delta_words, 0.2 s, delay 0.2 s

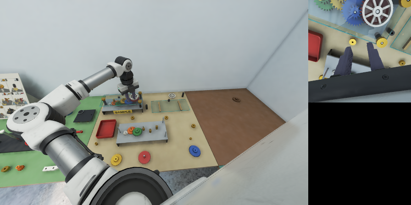R -146 444 480, 1 100 -1, 77 0 63, 30. Base. Camera 593, 0 71 71, 100 0 0

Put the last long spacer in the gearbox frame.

R left 28 down 8 away 103 tipaway 1 cw 15 B500500500
